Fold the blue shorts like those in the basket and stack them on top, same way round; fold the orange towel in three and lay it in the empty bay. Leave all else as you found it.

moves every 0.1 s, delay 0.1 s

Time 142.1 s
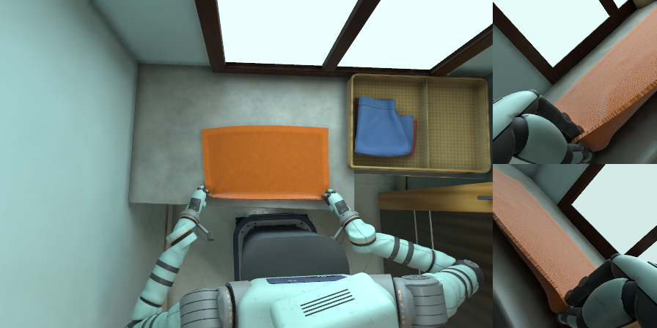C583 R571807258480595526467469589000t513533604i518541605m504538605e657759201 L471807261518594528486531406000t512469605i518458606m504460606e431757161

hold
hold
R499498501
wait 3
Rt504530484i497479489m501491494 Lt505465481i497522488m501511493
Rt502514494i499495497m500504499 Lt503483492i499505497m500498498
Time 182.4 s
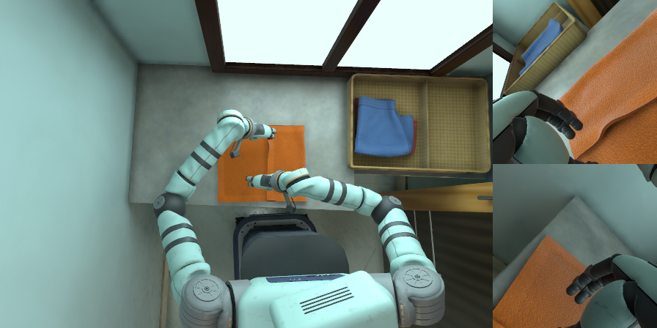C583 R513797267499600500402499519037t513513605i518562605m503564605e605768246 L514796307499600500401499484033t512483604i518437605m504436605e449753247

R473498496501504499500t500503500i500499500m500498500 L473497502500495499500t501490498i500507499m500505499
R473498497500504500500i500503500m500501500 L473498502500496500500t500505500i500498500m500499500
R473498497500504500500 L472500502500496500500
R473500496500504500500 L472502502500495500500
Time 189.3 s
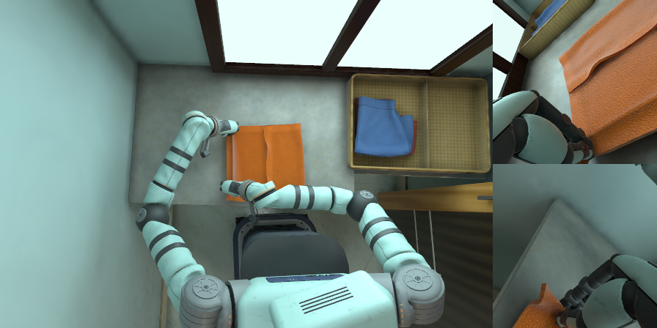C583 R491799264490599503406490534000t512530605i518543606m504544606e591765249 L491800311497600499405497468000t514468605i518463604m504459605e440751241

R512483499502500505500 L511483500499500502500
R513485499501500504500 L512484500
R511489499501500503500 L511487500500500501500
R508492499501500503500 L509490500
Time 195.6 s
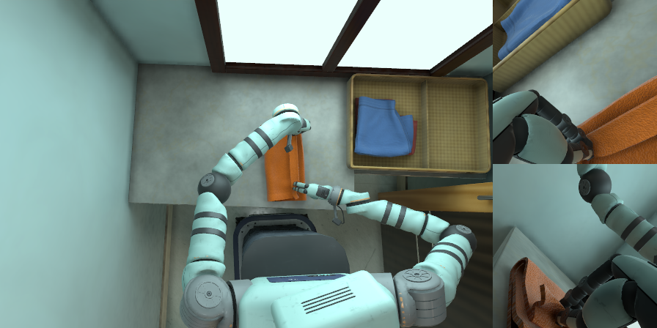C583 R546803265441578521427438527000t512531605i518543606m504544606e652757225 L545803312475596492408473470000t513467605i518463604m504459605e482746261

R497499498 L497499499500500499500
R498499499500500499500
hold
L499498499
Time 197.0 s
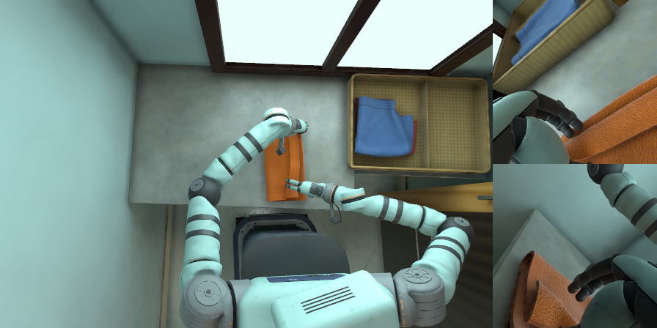C583 R545803266466593512412464531045t512510604i517568605m503568605e649755233 L544803312490599497405490469044t513489605i518432606m503432605e473751257

R497497501496500488500 L498498498502500493500
R497497501496500488500 L497498498503500493500
R497498501495500487500 L497499497502500492500
R497499501495500487500 L498499497502500492500
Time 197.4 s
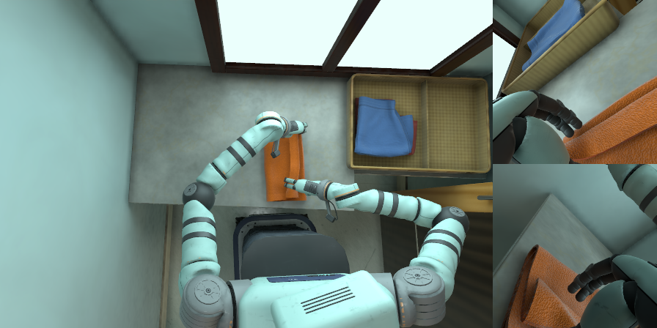C583 R545803266481598507408480533044t512511604i518568605m503567605e644754241 L543803311500600500405500469044t513489605i518432606m503432605e469755253

R497499501496500487500 L498500497502500493500
R497499502496500487500 L497500497502500493500
R497500502495500487500 L497500497503500493500
R496500501495500488500 L498500497503500493500
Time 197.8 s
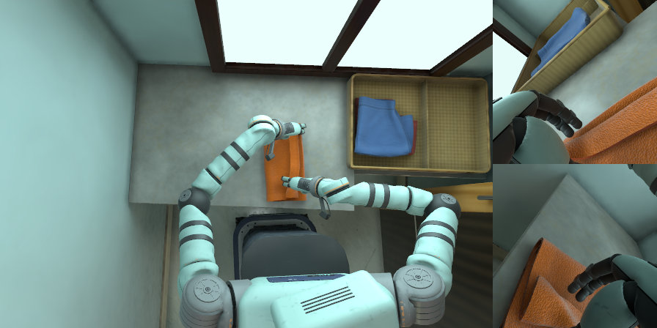C583 R544803267504600499406504534044t512511604i518568605m503567605e637751250 L543803310512599504406513469044t513489605i518432606m503432605e466758249

R497499501496500490500 L498500498502500494500
R498499501498500493500 L498500498501500496500
hold
R500499499500500499500
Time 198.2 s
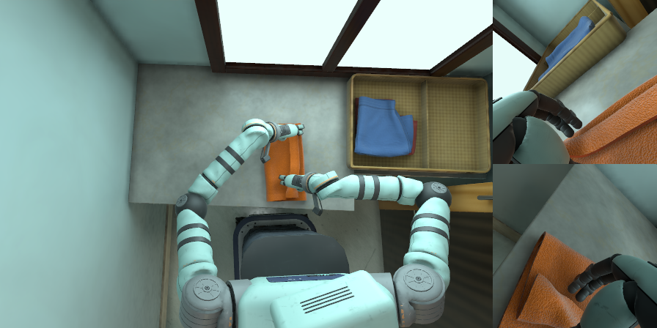C583 R544804268514599495407515533044t512511604i518568605m503567605e632749255 L542804310518598506407519470044t513489605i518432606m503432605e465760247

hold
hold
R502499499 L502499499
R505499499 L505499499
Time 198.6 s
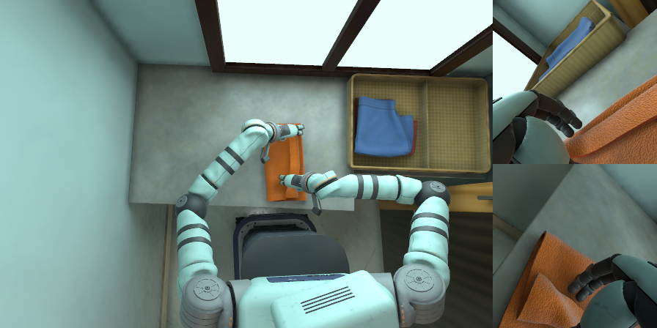C583 R544804267515599495407515533044t512511604i518568605m503567605e632749255 L542804310518598506407519470044t513489605i518432606m503432605e465760247

R508500499 L508498499
R511500499 L511498499
R512499499 L512498499
R511499500 L512498499
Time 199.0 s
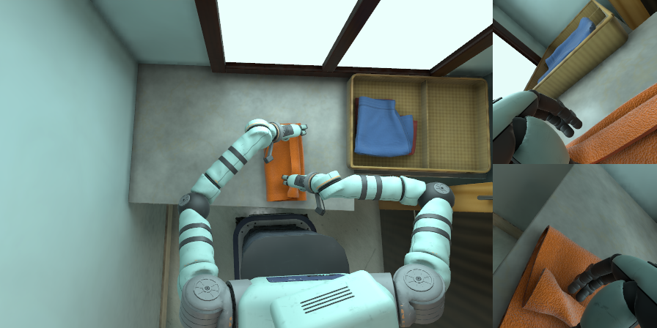C583 R548804267514599495407515533044t512511604i518568605m503567605e636748253 L546804310518598506407519470044t513489605i518432606m503432605e468760248

R511499500 L511498499
R511498500 L511498499
R511498499 L511498499
R511498499 L511498500
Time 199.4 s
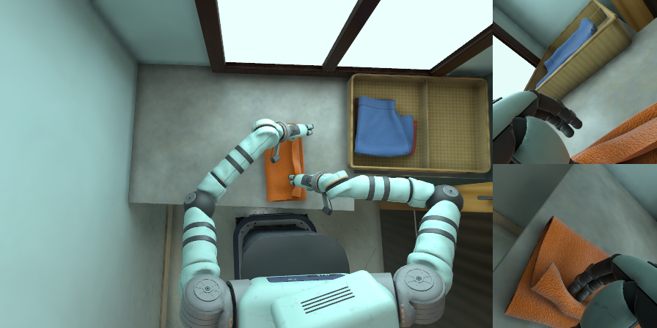C583 R553804268514599495407515533044t512511604i518568605m503567605e641746252 L551804310518598506407519470044t513489605i518432606m503432605e472760249

R511498500 L511497500
R511498500 L511497499
R511498499 L511497499
R511497499 L511497499
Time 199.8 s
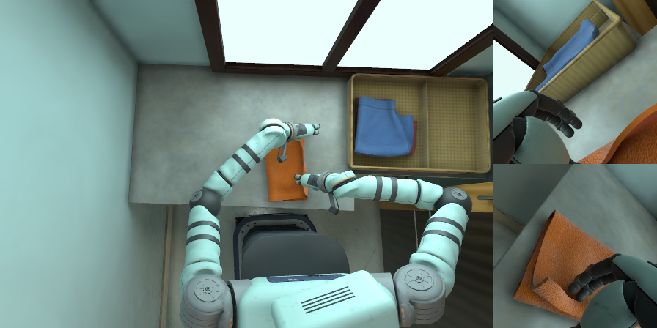C583 R559804268514599495407515533044t512511604i518568605m503567605e645744250 L557803310518598506407519470044t513489605i518432606m503432605e476759251

R509497500 L509497499
R506498500 L505498500
R503499499499500499500 L502498500
hold
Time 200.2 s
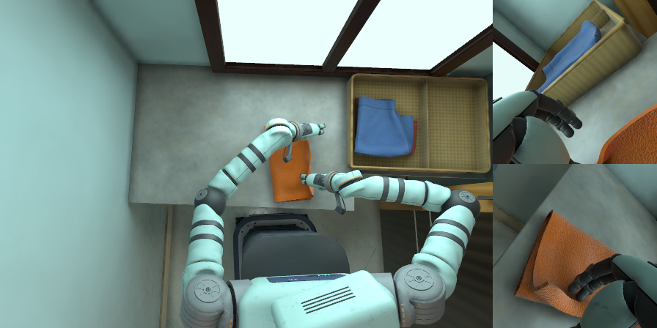C583 R562803268514599495407515533044t512511604i518568605m503567605e647742249 L560803311518598506407519469044t513489605i518432606m503432605e479758251

hold
L500498498
R499498499
R500497499 L500497499
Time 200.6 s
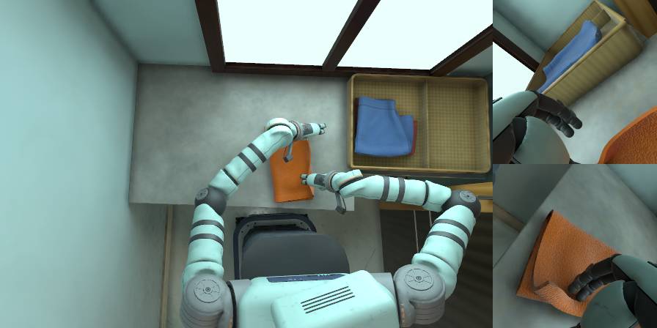C583 R562803268515599494407516533044t512511604i518568605m503567605e647742249 L560803311518598506407519469044t513489605i518432606m503432605e479758251

R501496499 L501496499
R502496499501501500500 L502496499500499499500
R502496499 L502495499
R503495499 L503495499
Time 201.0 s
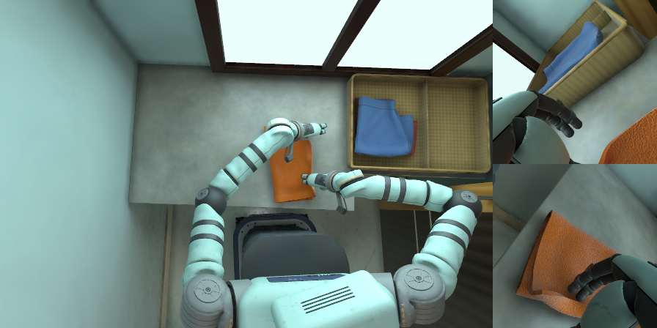C583 R563802268515599495407516534044t512511604i518568605m503567605e648741248 L561802311519598506407520469044t513489605i518432606m503432605e479758251

R503495499 L503496499
R504496499 L503496499
R503497500 L503496499
R502497500 L502497499
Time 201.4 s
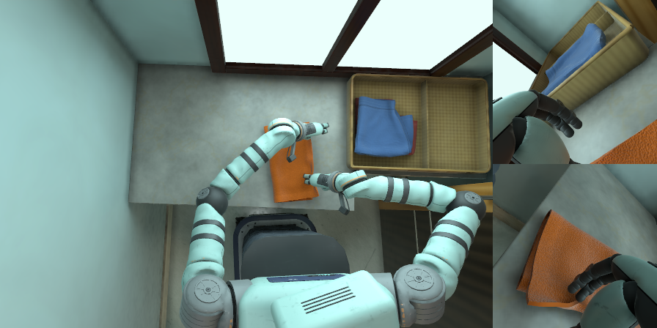C583 R564801268515599495407516534044t512511604i518568605m503567605e650739248 L563801311519598506407520469044t513489605i518432606m503432605e480758252

R502498499 L501497499
hold
hold
hold
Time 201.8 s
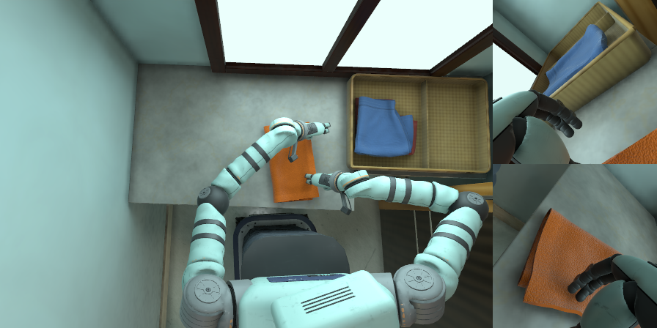C583 R565801268515599495407516534044t512511604i518568605m503567605e650739247 L563800311519598506407520469044t513489605i518432606m503432605e481758252

R498495499501503501500t500497500i500503500m500503500 L496493499
R497492499501506503500t500492500i500509500m500509500 L492488498
R496489498502508504500t500488500i500512500m500513500 L488483497
R495487497502511504500 L485480496500501501500
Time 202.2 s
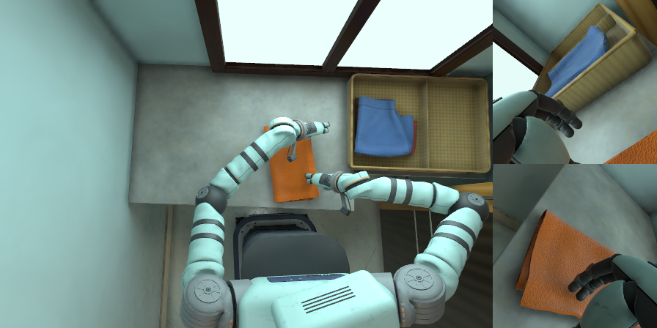C583 R564799268512599495409513540055t512506605i518574606m503573606e651740246 L561797310519598506407520469044t513489605i518432606m503432605e477757252

R494488498502512505500 L482482496
R494491498502512505500 L481486497500501500500
R493493498502512503500 L479489497500502500500
R492495498502513501500 L478491496
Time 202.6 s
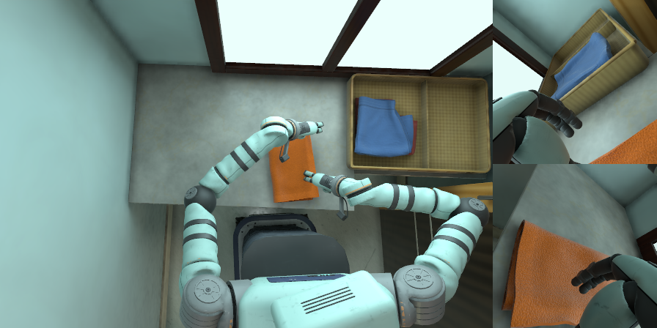C583 R562795267504600497417505556069t512498604i518580605m503581605e651743243 L554791309518598506406519470044t513489605i518432606m503432605e469756252

R492496499502514501500 L476491496500502500500
R491496499501513501500 L475491496500503501500
R490496499501513501500 L475492496500503501500
R491496499502513501500 L474494496499503500500
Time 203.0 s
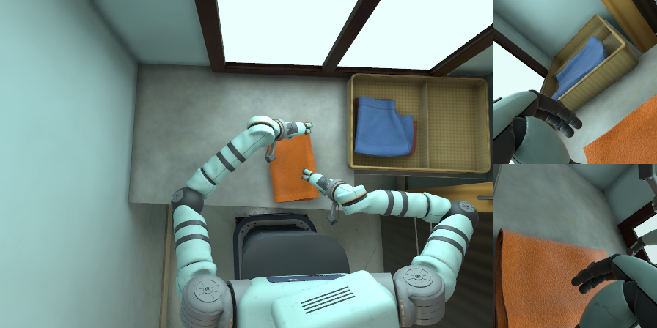C583 R558793267502600498430503571069t512498604i518580605m503581605e647750242 L543787308517598506405518474044t513489605i518432606m503432605e460754251

R491497499501513500500 L474495496
R490498499501513500500 L474496495500502501500
R490498499501513501500 L474497496500503501500e485500492
R490498499502513501500 L475498496
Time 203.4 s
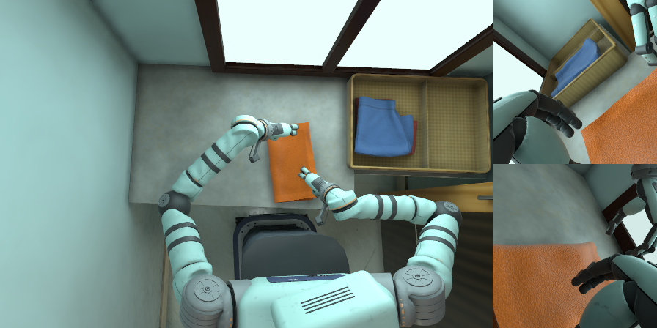C583 R554793268500600499448501585069t512498604i518580605m503581605e640758241 L530786306517598505404517477044t513489605i518432606m503432605e451754247

R491499499501513500500 L476498496500502500500
R491500499501513500500 L476499495500503500500
R491501500501513500500 L475499495
R491502499500513500500 L475498496499502500500
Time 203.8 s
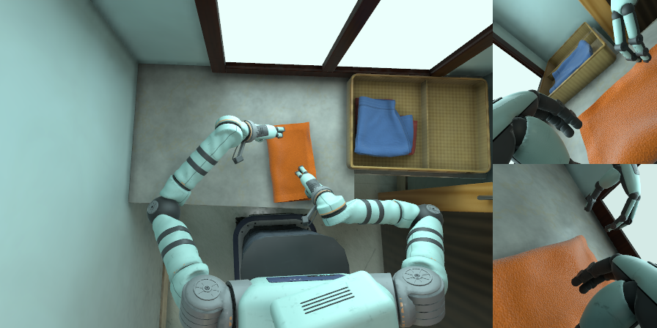C583 R550793268500600500466500594069t512498604i518580605m503581605e630766238 L519786304517598504404518480044t513489605i518432606m503432605e444753243

R491504499500513500500e477514493 L476498495499503500500
R491505500500513500500e477513492 L476499495500503500500
R491506501500513500500e476513490 L476499495500502500500
R491507500500513500500e477513490 L477499495500502501500
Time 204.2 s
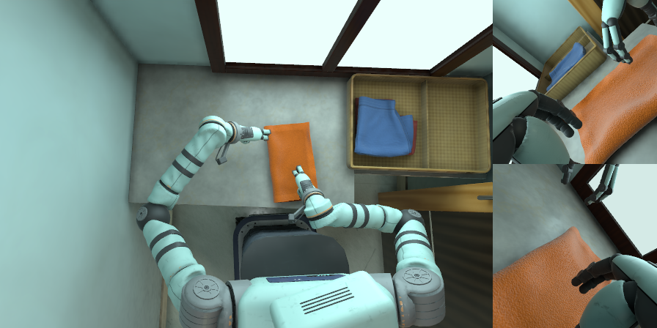C583 R545796268500600499486500599069t512498604i518580605m503581605e620773233 L508786303518598503403518484044t513489605i518432606m503432605e438751239

R493506500501511500500 L481498496500502501500
R495504500501507500500 L486499497
R498501499500504500500 L493499498500501500500
R500500499500501500500 L499498499
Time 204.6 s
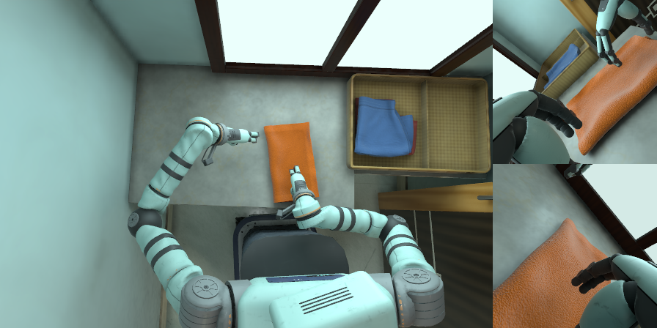C583 R543798268500600500497500600069t512498604i518580605m503581605e614776230 L502786301517598503403517486044t513489605i518432606m503432605e435750237

R501499499
hold
hold
hold
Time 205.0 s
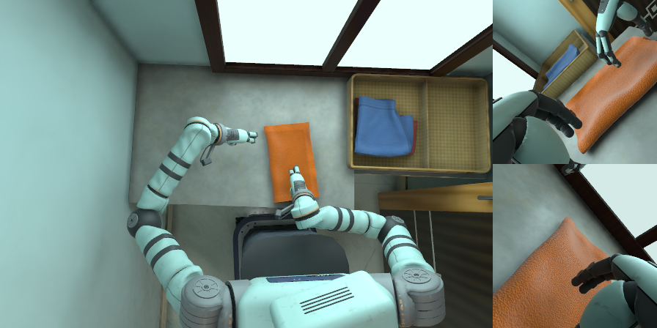C583 R543798268500600500498500600069t512498604i518580605m503581605e614776230 L502786301517598503402517486044t513489605i518432606m503432605e435750237

hold
R502499500 L502499499
hold
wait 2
R500503499
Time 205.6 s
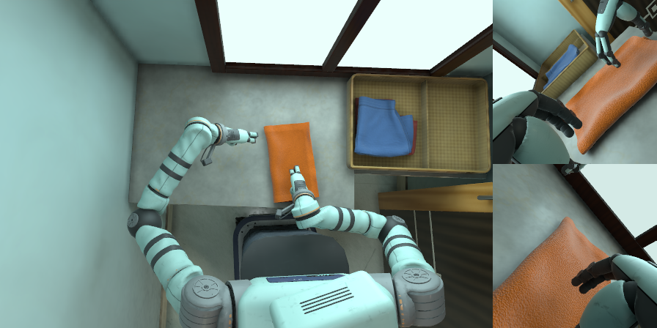C583 R543798268500600500498500600069t512498604i518580605m503581605e614776230 L502786301517598503402517486044t513489605i518432606m503432605e435751237

R500508499
R501509499
R501510499
R501510499
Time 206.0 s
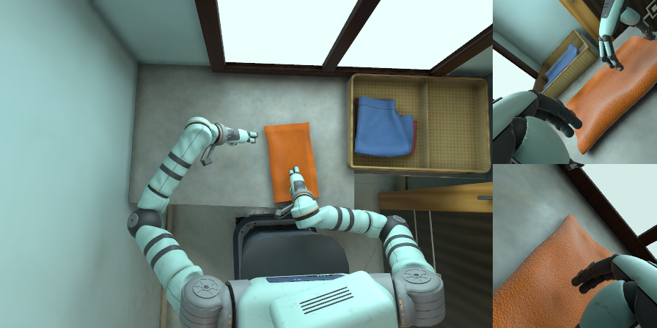C583 R543802268500600500498500600069t512498604i518580605m503581605e616775231 L502786301517598503402517486044t513489605i518432606m503432605e435751237

R501508499
R501505499
hold
hold
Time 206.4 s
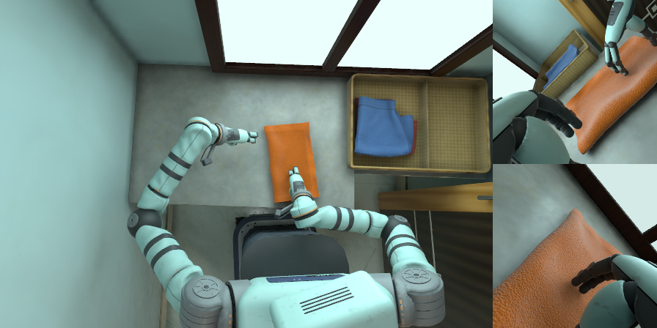C583 R543806268500600500498500600069t512498604i518580605m503581605e617775231 L502786301517598503402517486044t513489605i518432606m503432605e435751237

hold
R500499499
R500500499500501500500
hold
R501500499500500500500
R501501499
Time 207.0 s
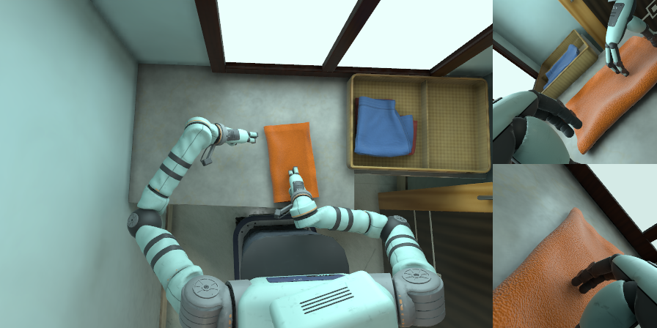C583 R543806268500600500498500600070t512498604i518580605m503581605e616775231 L502786301517598503402517486044t513489605i518432606m503432605e435751237

R501502499
R501502499
R500502499
Rm500499500
